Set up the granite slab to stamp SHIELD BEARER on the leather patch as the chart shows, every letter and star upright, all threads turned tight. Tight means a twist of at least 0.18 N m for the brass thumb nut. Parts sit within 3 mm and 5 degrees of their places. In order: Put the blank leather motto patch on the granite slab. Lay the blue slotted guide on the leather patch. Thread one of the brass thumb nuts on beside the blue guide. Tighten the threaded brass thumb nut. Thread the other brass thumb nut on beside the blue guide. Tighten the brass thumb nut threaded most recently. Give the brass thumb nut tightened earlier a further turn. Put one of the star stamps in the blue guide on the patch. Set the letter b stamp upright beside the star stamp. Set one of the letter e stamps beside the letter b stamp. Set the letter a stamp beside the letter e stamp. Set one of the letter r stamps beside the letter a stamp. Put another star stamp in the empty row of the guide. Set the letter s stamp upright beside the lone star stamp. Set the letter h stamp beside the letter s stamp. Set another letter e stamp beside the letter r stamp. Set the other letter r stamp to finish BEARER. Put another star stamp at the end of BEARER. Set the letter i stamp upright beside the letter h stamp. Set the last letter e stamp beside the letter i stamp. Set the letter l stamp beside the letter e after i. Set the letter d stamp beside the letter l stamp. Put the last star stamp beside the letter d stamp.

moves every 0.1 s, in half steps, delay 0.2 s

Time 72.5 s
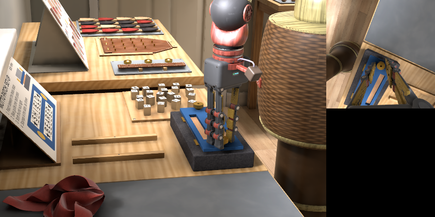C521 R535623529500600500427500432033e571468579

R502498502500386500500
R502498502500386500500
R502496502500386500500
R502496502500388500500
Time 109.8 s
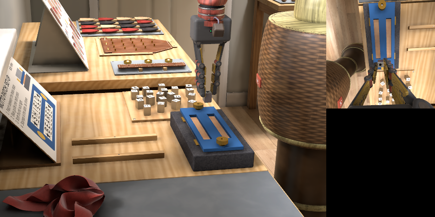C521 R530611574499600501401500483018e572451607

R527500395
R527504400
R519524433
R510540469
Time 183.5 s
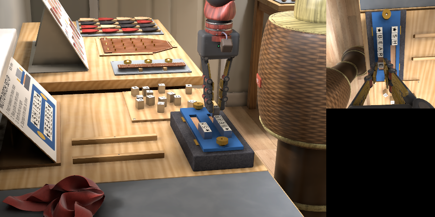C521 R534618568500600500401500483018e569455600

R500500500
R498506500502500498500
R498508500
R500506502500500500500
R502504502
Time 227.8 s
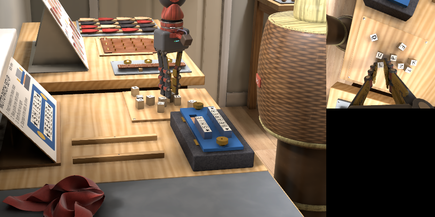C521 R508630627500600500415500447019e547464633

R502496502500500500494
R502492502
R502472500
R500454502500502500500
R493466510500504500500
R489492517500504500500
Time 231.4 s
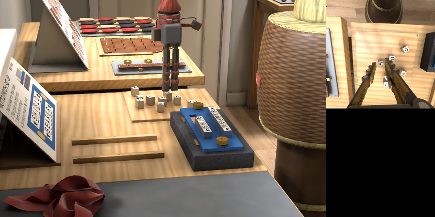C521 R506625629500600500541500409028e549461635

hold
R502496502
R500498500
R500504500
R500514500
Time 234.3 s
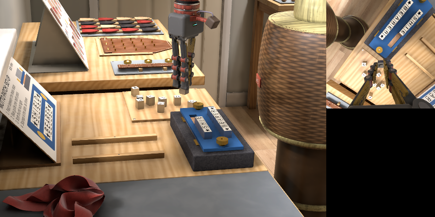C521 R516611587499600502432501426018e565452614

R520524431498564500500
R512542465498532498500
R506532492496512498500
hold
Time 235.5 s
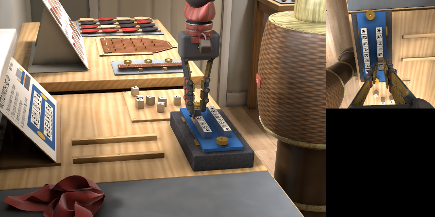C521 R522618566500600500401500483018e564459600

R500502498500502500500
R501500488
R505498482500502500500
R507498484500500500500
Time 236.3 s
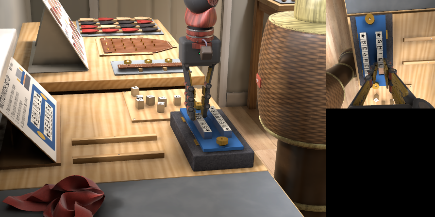C521 R523621562500600500401500483018e563461597

hold
hold
hold
R504498502500500500510
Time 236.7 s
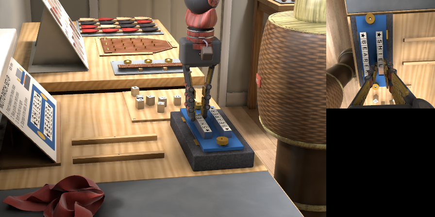C521 R523621562500600500401500483018e563461597

hold
hold
hold
hold
R500496502
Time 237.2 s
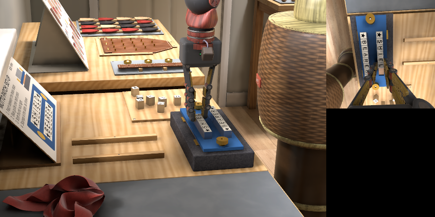C521 R523621562500600500401500483026e563462597

R501484510500496500500
R501466524500492500500
R503462550500482500500
R504476580500470500500
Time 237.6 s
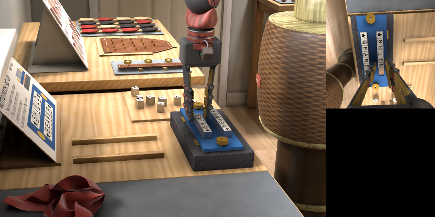C521 R523621563500600500402500482028e564461598

R503492602500462500500
R499498606500460500500
R501498606502460500500
R501498604502460500500
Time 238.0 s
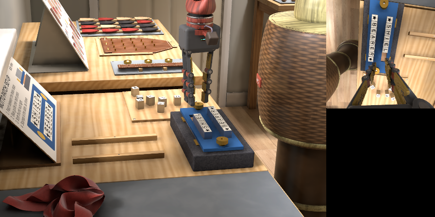C521 R523616580500600499408500460028e565454611

R503500604502462500500
R503508602502462502500
R502526580502470502500
R502550544502482500500
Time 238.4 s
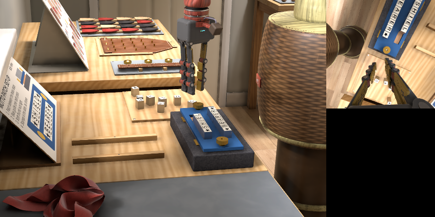C521 R523616602500600499424500436028e563453622

R501550516
R500526504
hold
hold
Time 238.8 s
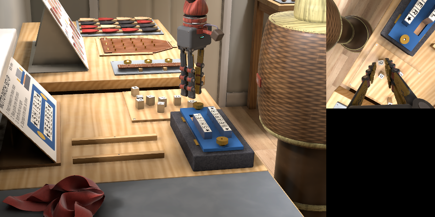C521 R523625611501600500432500427028e557458623

hold
hold
hold
R500498500
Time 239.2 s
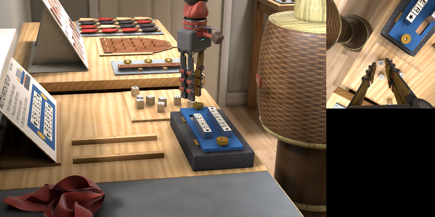C521 R523625611500600500431500427028e557458623

hold
hold
hold
R500506502
R500514502
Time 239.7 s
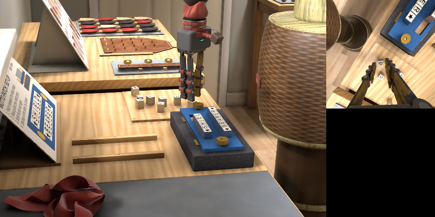C521 R522626611500600500431500427028e557458623

R502518502
R502514502500500500485
R502508502
R502502502
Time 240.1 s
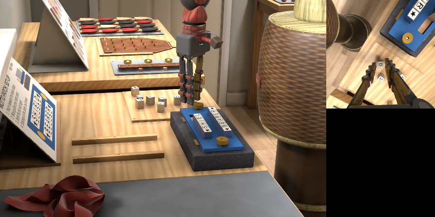C521 R522629611500600500431501427029e555461622

R502500502
hold
hold
hold
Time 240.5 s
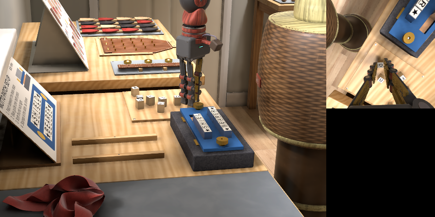C521 R522630611500600501431501427019e554462622

hold
R502496502498500502494
Re473496489
R502496502500500500500
hold
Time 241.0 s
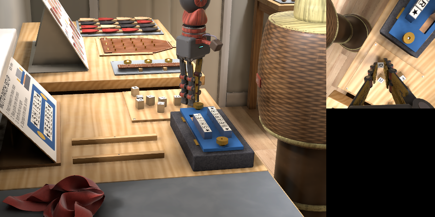C521 R522630611500600500432500427018e554462622

hold
R502466502
R502432500500502500500
R501410486500508500500
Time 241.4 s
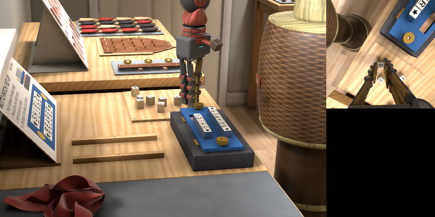C521 R522630611500600500431500427018e552461621

R502410468500516500500
R499438434500530500500
R495472406500542498500
R495494392500548498500
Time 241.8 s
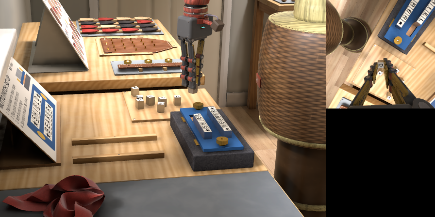C521 R523614607499600500427499431018e564450623

R494496390498550500500
R501498394498550500500
R501502400496548500500
R501520432496534500500
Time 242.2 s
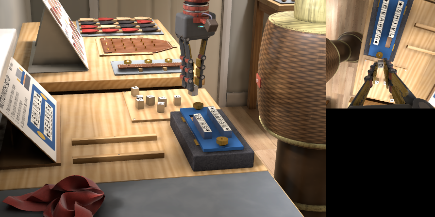C521 R521611586500600502409500459018e566451612

R500538468498516500500
R502532492498506500500
hold
hold
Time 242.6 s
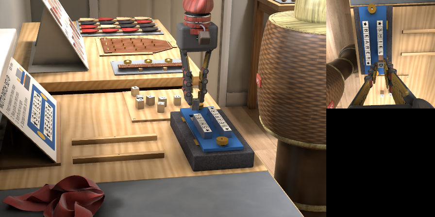C521 R522616571500600501402500482018e564456603

hold
R502498502
hold
R502500500
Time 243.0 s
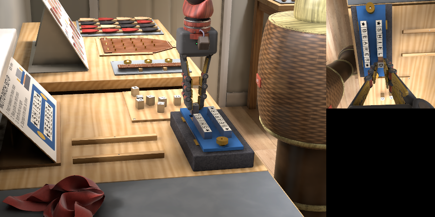C521 R522617571500600500401500483018e563457602

R502504500
R502508500500500498500
R502508502
R500506502
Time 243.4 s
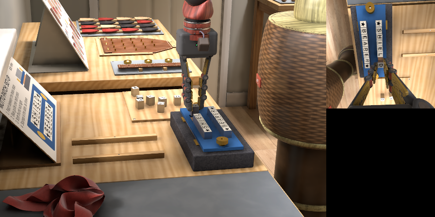C521 R521618570500600500402500483018e563458602

R500504500
R502500494500502500500
R505498484500504502500
R507498482500502502500
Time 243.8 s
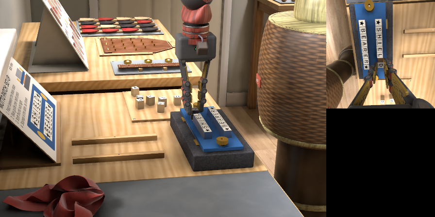C521 R521620570501600500402501483018e561459601

R507498488500498500500
R506498496498496500500
R504500500498498500500
R504502500
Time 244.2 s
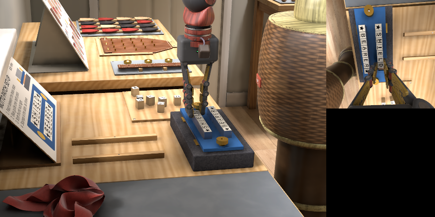C521 R522621567501600501401501484018e562460599

hold
hold
R504500500500500498510
hold
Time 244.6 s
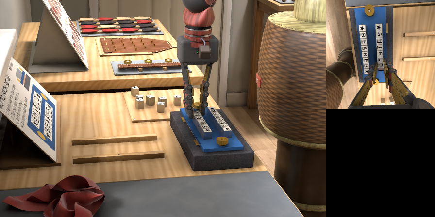C521 R522621567500600501401500483018e562460599

hold
hold
hold
Re490496495
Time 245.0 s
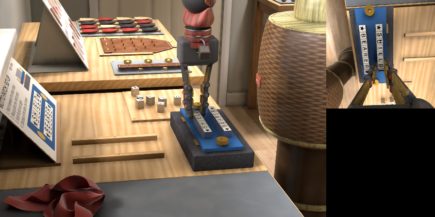C521 R522622567501600501401501483023e561461598

R500492506
R495476516498506502500
R486460531498516504500
R471466558500530502500
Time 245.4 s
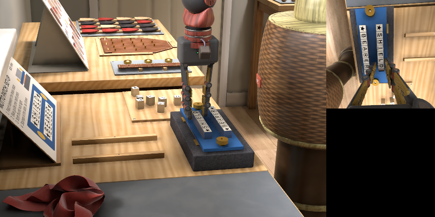C521 R522621567501600501401501483028e561460598

R458486582500542500500
R449498593500548500500
R447498593502548500500
R451496593502548500500
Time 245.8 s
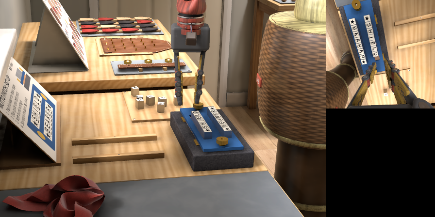C521 R516616578500600500400500503028e560456607

R451496593502548502500
R451496593502548502500
R449496593502550502500
R449498593502550502500
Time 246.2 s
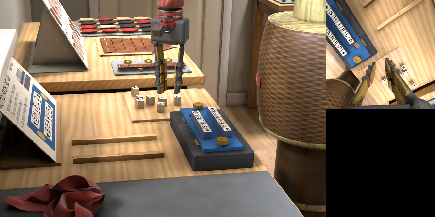C521 R503616600500600499409501542028e552457621

R451498593502548502500
R451498593502548500500
R449498593502548500500
R449504593502548502500
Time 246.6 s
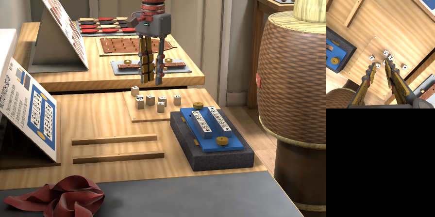C521 R494616617500600499427501568028e548458629

R454514584502544502500
R471536556502528502500
R487552525502514502500
R498540506
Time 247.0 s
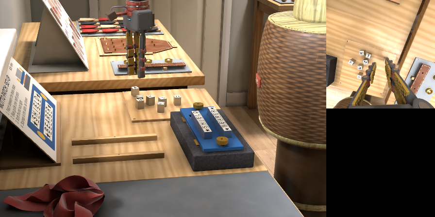C521 R483618635500600499454501589028e542462639

hold
hold
hold
R502498502
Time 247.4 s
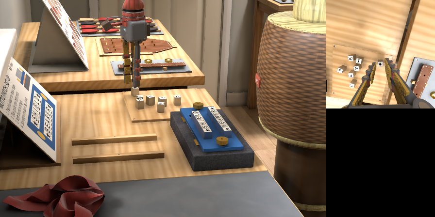C521 R480626638500600500460500592028e537468641

hold
R504502502
R506510502500498500500
R508516504
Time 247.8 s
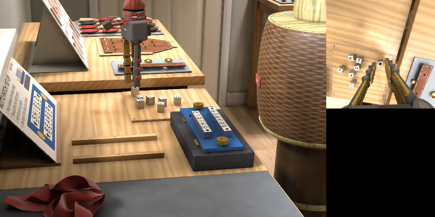C521 R481626639500600500460500591028e537468641

R506516504500498500500
R502510502500498500485
R500504500
hold
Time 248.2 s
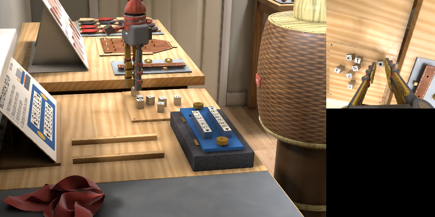C521 R482629639500600500458500591028e536470641

R502498502
hold
hold
hold
